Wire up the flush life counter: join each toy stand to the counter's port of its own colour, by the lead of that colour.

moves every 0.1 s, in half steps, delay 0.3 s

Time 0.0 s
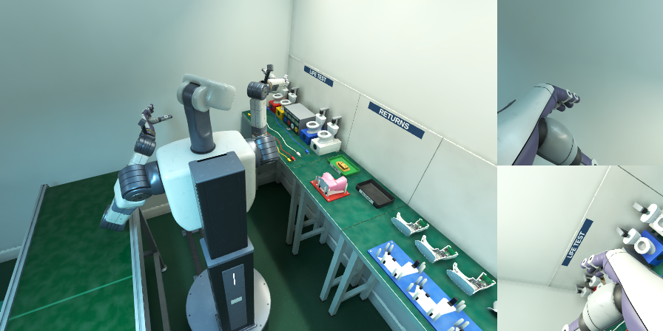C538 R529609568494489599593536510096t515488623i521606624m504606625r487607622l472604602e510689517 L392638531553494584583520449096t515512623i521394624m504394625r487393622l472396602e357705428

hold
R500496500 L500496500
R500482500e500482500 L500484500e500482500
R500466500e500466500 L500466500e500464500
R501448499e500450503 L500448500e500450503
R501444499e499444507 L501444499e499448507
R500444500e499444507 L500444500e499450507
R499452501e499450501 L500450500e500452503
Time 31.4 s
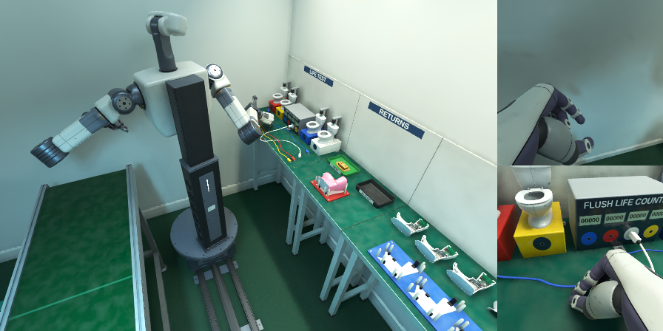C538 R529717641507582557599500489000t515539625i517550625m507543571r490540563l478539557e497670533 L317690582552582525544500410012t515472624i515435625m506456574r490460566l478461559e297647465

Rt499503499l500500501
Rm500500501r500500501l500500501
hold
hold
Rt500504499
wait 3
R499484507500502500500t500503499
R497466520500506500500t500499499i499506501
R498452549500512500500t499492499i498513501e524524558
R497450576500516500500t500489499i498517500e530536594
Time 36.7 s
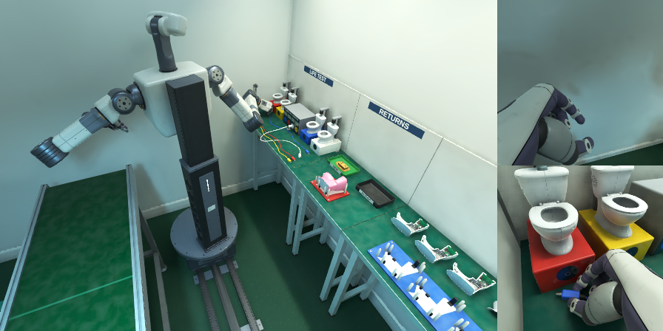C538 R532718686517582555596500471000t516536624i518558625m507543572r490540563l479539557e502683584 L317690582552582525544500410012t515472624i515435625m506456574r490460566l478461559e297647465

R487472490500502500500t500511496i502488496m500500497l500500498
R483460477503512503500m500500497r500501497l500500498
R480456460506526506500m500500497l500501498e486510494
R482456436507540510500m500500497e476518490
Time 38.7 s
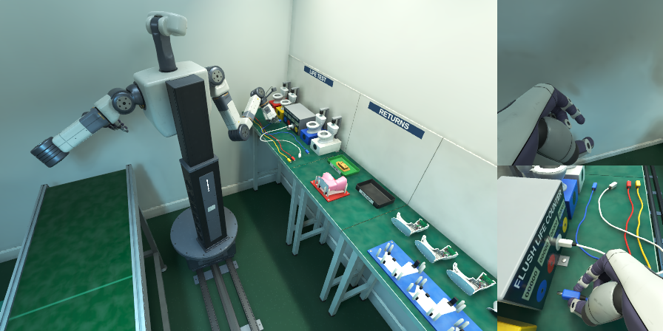C538 R544711635547581535526526407001t516535624i516558625m507545563r490543556l478542551e482694572 L317690582552582525544500410012t515472624i515435625m506456574r490460566l478461559e297647465

R507498504
R513498507500498500500
R518498510499496501500
R518498510
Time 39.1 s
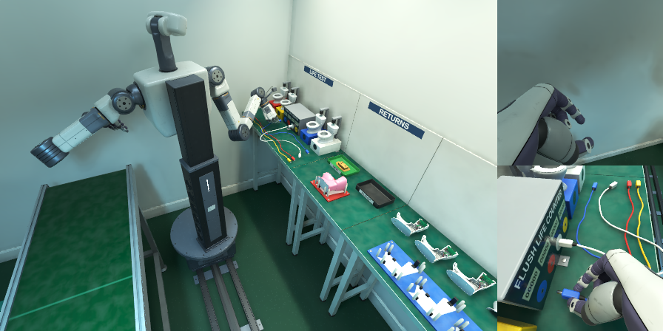C538 R544711635547581536526526407001t517535624i516558625m507545563r490543556l478542551e482694572 L317690582552582525544500410012t515472624i515435625m506456574r490460566l478461559e297647465

R518498507
R514500506500498500500
R510500504
R507500501
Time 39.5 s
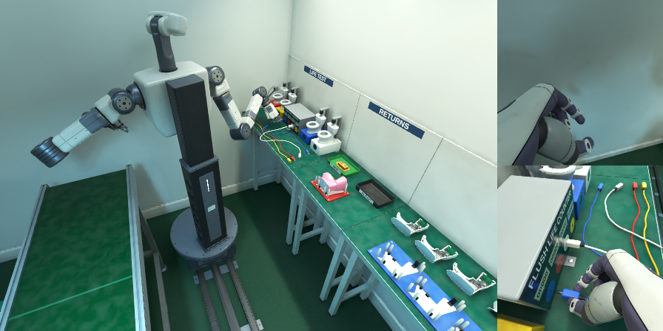C538 R547710637546581536527525407001t517535624i516558625m507545563r490543556l478542551e484694574 L317690582552582525544500410012t515472624i515435625m506456574r490460566l478461559e297647465

R506500503
R506500503
R507500504500502500500
R507500504500506500500
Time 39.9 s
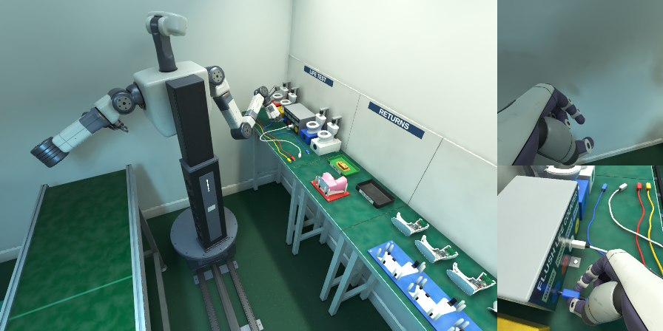C538 R549710637545581536528525407001t517535624i516558625m507545563r490543556l478542551e485693575 L317690582552582525544500410012t515472624i515435625m506456574r490460566l478461559e297647465

R507500504499510501500t500513495i501487495
R507500504500510503500t501516494i502485494
R507500504t502518493i503482493e497502520
R506500503500504500500t503520492i504480491
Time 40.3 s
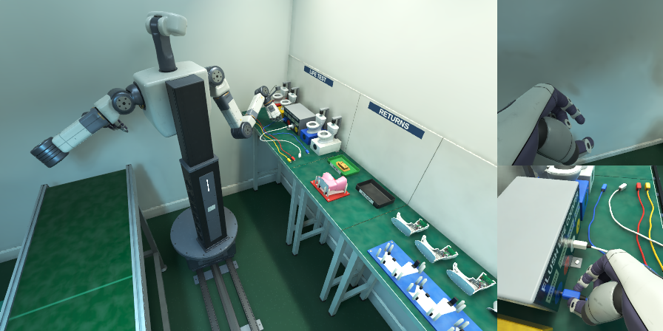C538 R550710638546582535526525407001t516535624i516558625m507545563r490543556l478542551e485693576 L317690582552582525544500410012t515472624i515435625m506456574r490460566l478461559e297647465

Rt504522491i504477490
R504502501t504524490i504474488
hold
Rt505524490
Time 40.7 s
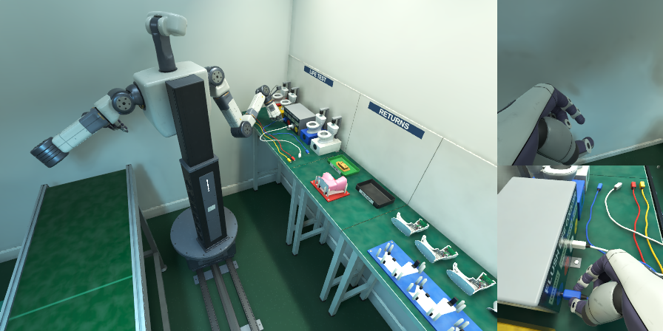C538 R550710638547582533522525406000t515536624i518558625m507545563r490543556l478542551e485693579 L317690582552582525544500410012t515472624i515435625m506456574r490460566l478461559e297647465

hold
hold
R504500501500502500500t506531485i505469483
R506500503500506503500t507532484i506467482e494502520
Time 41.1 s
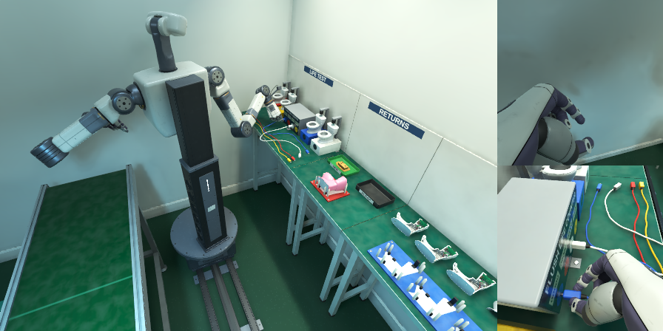C538 R551710638547582532522525406000t515536624i517558625m507545563r490543556l478542551e485693580 L317690582552582525544500410012t515472624i515435625m506456574r490460566l478461559e297647465

R507500504500510503500t507533483i506466481e490504532
R507502507500512503500e487504538
R508504509499514501500e490502538
R511504509499514501500e491500540
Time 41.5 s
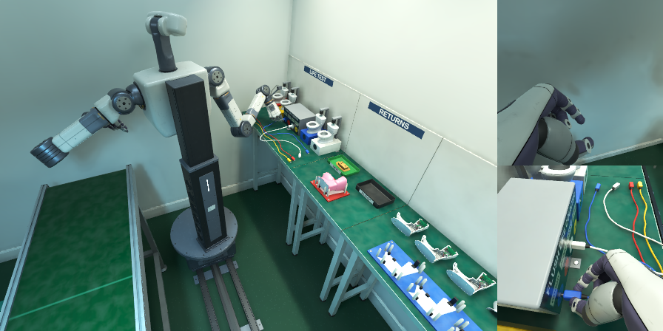C538 R551710638547583531519525405000t514537624i516558625m507545563r490543556l478542551e485694581 L317690582552582525544500410012t515472624i515435625m506456574r490460566l478461559e297647465

R514504509499512501500e494498537
R516504507499512504500
R516502507499512504500t509532484
R517502509500514503500e497494540
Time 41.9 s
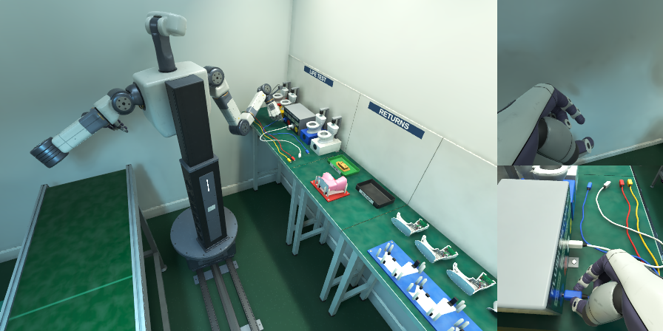C538 R551710639548584527511525404000t514537623i516558625m507545563r490543556l478542551e482694588 L316690582552582525544500410012t515472624i515435625m506456574r490460566l478461559e297647465

R517502509500510500500e493496535
Rt512531484
hold
Rt514530485i507465481
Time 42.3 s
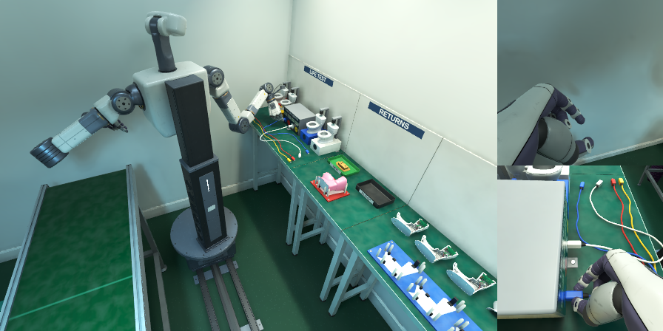C538 R552710639548585522502524403000t511539623i516559626m507545563r490543556l478542551e482693593 L316690582552582525544500410012t515472624i515435625m506456574r490460566l478461559e297647465

hold
R511504506501498499500
R506502500501488496500t515530485e484508493
R499502496503478494500e468514484
R496502493501476493500e462516479
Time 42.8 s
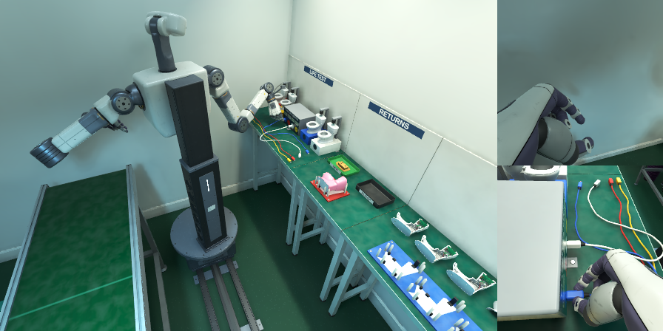C538 R553710639548585521501524403000t511539622i516559626m507545563r490543556l478542551e481693596 L316690582552582525544500410012t515472624i515435625m506456574r490460566l478461559e297647465

R494500494503480494500e470512479
R494500494501488496500e482508487
hold
hold
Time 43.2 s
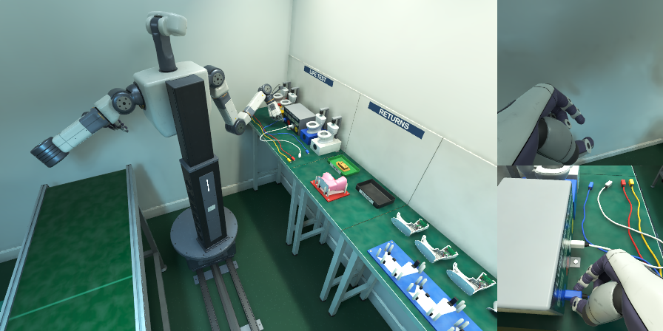C538 R552710639547583528514525404000t514537623i516558626m507545563r490543556l478542551e476696593 L317690582552582525544500410012t515472624i515435625m506456574r490460566l478461559e297647465

R500498497t509532484i506468482
Rt505516494i503483493
Rt500499500i499500500e491500508
Rt500498500i499502500
